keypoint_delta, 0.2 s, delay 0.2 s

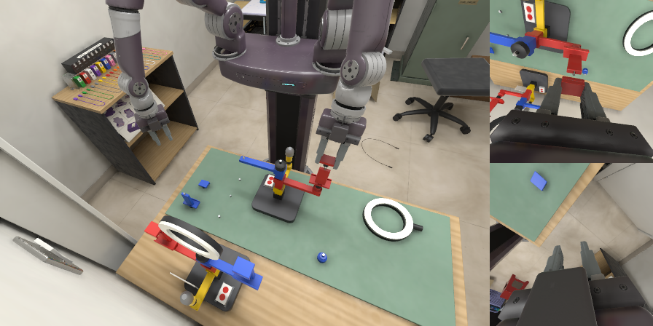R -356 568 589, 1 100 1, -90 1 -43, 33. L 162 478 373, -19 95 -25, 90 7 -42, 35. Base. Camera 765, -8 78 62, 99 11 0

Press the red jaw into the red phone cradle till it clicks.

R500500500 L501505503471498516534503487 B500500500
